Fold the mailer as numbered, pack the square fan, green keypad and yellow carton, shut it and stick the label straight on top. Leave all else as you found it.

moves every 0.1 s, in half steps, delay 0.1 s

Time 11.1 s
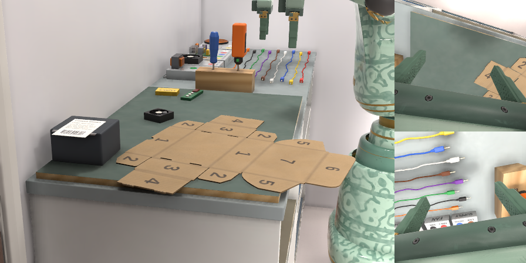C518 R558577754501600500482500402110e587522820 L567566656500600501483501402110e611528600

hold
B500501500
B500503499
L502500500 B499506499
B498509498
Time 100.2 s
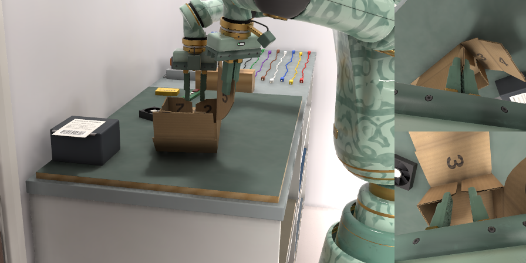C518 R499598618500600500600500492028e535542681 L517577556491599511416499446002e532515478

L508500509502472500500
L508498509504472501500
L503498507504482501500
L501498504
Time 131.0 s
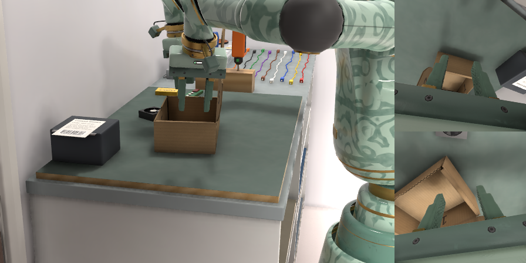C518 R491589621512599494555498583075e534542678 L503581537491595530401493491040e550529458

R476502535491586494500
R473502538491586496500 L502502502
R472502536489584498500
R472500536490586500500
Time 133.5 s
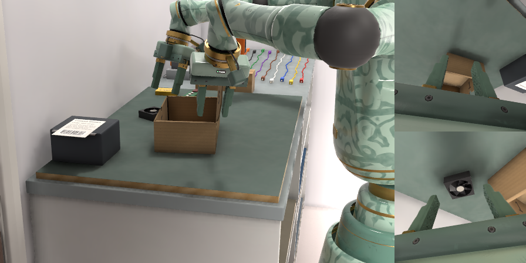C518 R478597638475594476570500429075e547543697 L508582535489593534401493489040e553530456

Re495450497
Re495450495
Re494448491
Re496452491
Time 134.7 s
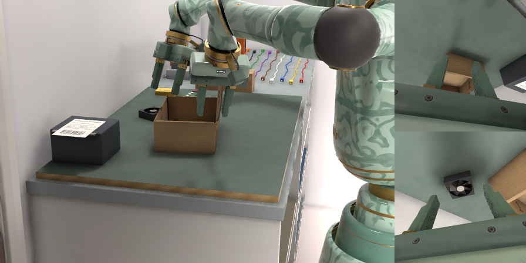C518 R477599638476594476571500429075e545526694 L508582535489593534401493489040e553530456

R486548490500496500500
R488546490500496500500e484524481
R488542492e486520482
R493526495500498502500
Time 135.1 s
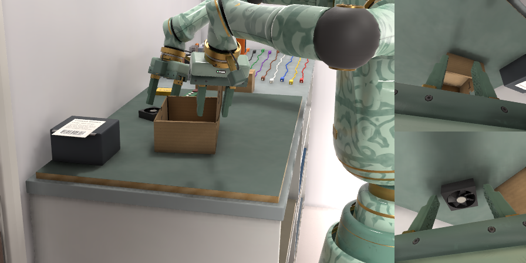C518 R474611636477594475573500432075e540533689 L508582535489593534401493489040e553530456

hold
L502498500
R502498500498500500479
hold
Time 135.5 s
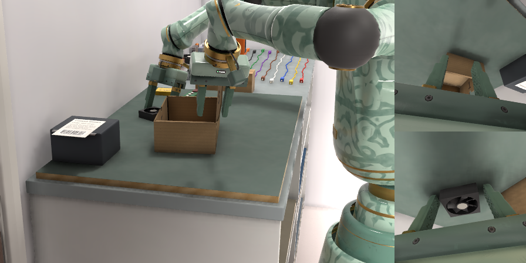C518 R473613635476594475574501432075e540534689 L508582535489593534401493489040e553530456

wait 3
R502498500500500500496
hold
hold
R500454500502488500500
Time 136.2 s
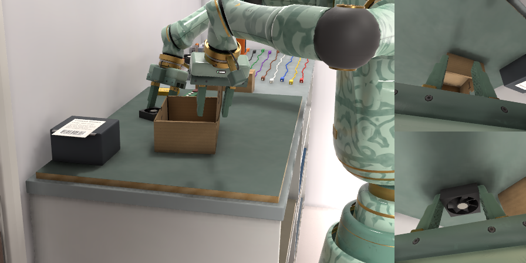C518 R473613635477594474574500432058e540534689 L508582535489593534401493489040e553530456

R502410500502476500500
R505392495500470500500
R508396486500470500500
R514418459500470498500e495462485
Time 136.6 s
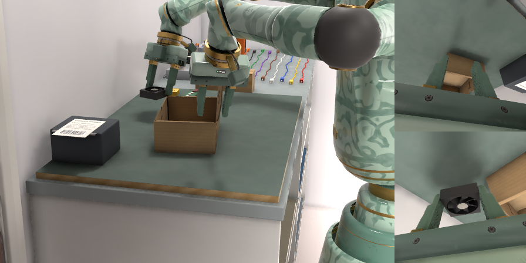C518 R474595634481594471584501446058e542528691 L508582535489593534401493489040e553530456

R525442428500470498500e486468472
R533470408500470500500e479480463
R538492399500472500500
R541500394500472500500
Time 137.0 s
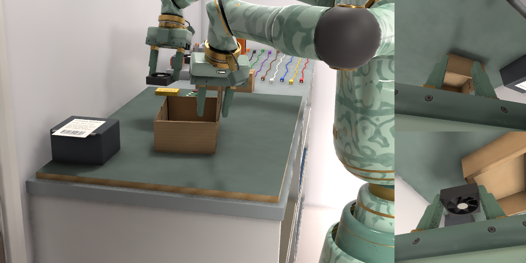C518 R479585618489594468594500466058e539522685 L508582535489593534401493489040e553530456

R541502394500470500500
R541502396498470500500
R538508401498472500500
R530530415498484500500e476512441
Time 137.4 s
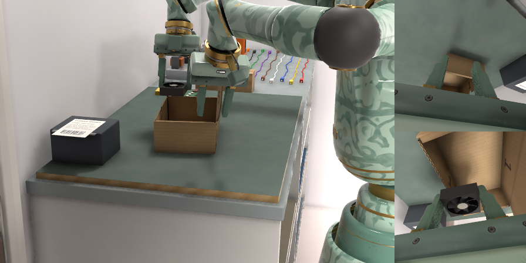C518 R489586593497594466600500490058e531523670 L508582535489593534401493489040e553530456

R522558433500494500500
R512582459
R502594481
R499584496
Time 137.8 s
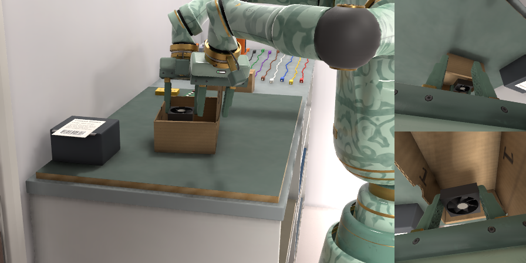C518 R492600583498594467600500493058e528528662 L508582535489593534401493489040e553530456

R500564500498502500510
R500534502500502502508
R500510502
R500500502500500500500
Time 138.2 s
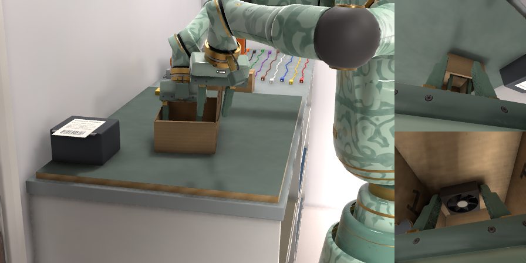C518 R492611582497594466600500493066e527537661 L508582535489593534401493489040e553530456

hold
hold
hold
R502456500e501466504
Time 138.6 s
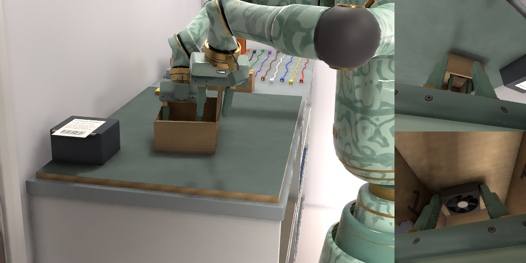C518 R491611582498594466600500493066e527537661 L508582535489593534401493489040e553530456

R500414502e503442507
R501396504e509436515
R503408514500500500486e509448517
R503440548504502499500e515462538
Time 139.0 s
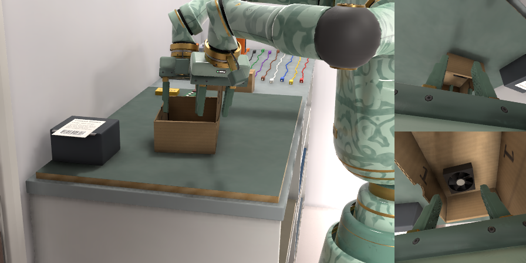C518 R492592584497594466600500493052e529525663 L508582535489593534401493489040e553530456

R503472587506506499500e525476564
R506494605508508498500e531486574
R506500607508508498500e534488571
R506502607508508498500
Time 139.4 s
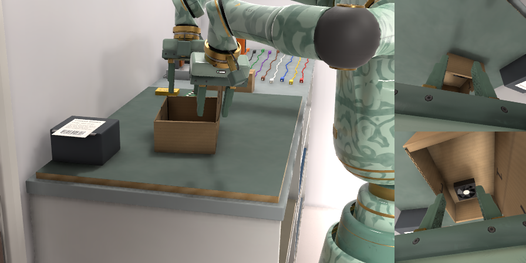C518 R493589604496596471599500487052e535521678 L508582535489593534401493489040e553530456

R506502607510508498500
R504502607510506498500
R504504607508506498500
R507504609508508498500
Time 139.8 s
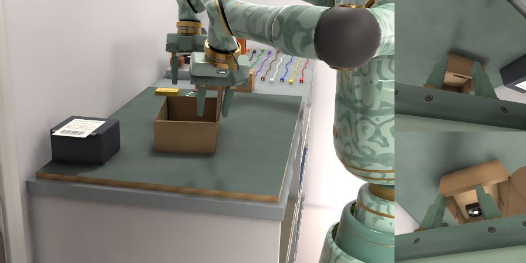C518 R493589625495597476598500483052e542520689 L508582535489593535401493489040e553530456

R507502609510508498500
R506500607510508498500e545498544
R506500605507508497500e544496538
R506500607507508497500
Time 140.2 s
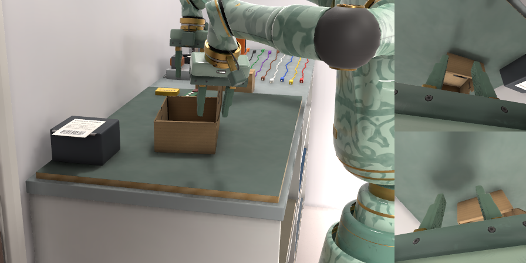C518 R495590648495598482597500477052e552521700 L508582535489593534401493489040e553530456

R505500609510508498500
R506502607510508498500
R506502605508508498500
R506502605508508498500
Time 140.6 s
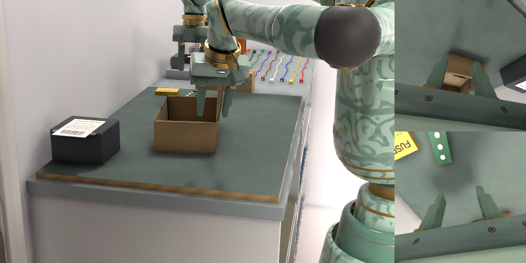C518 R496590674496599488595500470052e564523709 L508582535489593534401493489040e553530456

R507508600509508496500
R504540573509508496500
R502568542508506498500e496518501
R501552518506504499500e496510499
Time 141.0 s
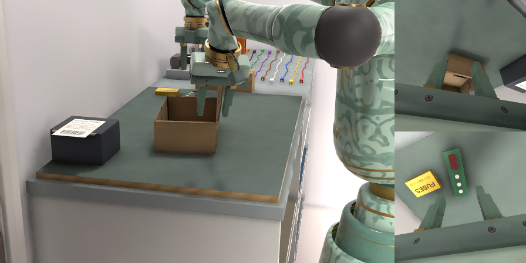C518 R497598691498600494594500465052e567527712 L508582535489593534401493489040e553530456

hold
hold
hold
R500500500
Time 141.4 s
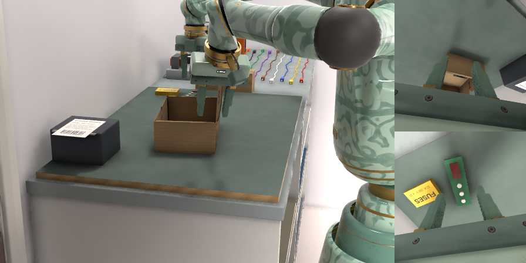C518 R497600691498600495593500464052e566527711 L508582535489593534401493489040e553530456

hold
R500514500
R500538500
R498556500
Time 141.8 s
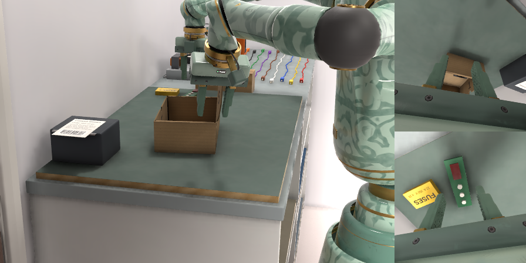C518 R497603691498600496593500464052e566528711 L508582535489593534401493489040e553530456

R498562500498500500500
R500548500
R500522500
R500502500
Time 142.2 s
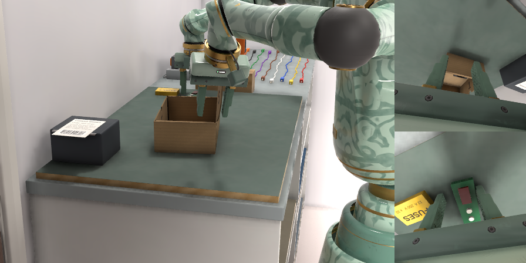C518 R497614691498600495593499464052e564533710 L508582535489593534401493489040e553530456

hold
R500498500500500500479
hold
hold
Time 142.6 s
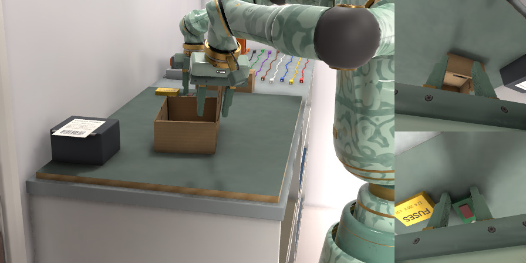C518 R497614691498600495593500464031e563533710 L508582535489593534401493489040e553530456

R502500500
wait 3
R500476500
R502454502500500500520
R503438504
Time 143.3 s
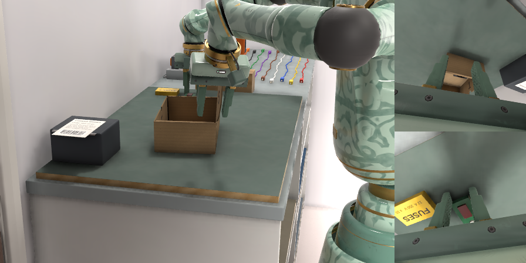C518 R497611691498600495593500464031e565532711 L508582535489593534401493489040e553530456

R505438505502500502500
R503458504
R502486500500500500500
hold
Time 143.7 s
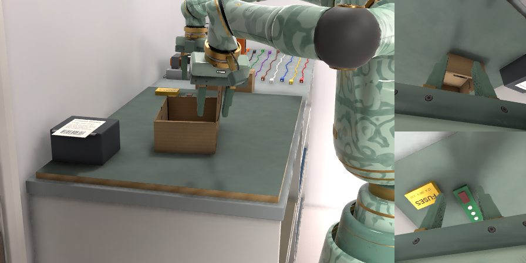C518 R497601692497600496593501464051e567529712 L508582535489593534401493489040e553530456

R500500500
hold
hold
hold
R495502473500488500500e482492489
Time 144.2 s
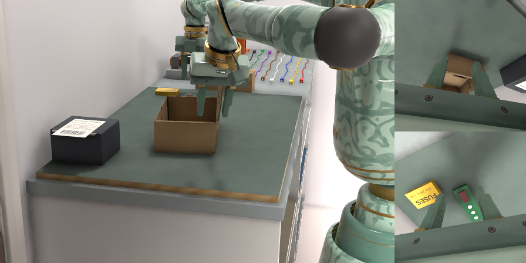C518 R497601692498600495593500464051e567529712 L508582535489593534401493489040e553530456

R487506445500474500500
R484508436500470500500
R487512441500472498500
R492528461500482500500
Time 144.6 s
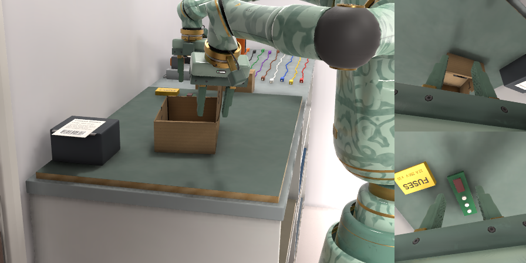C518 R495602683499600495598500478051e561528709 L508582535489593534401493489040e553530456

R497542482500492500500
R501550494
R501548496
R500530498
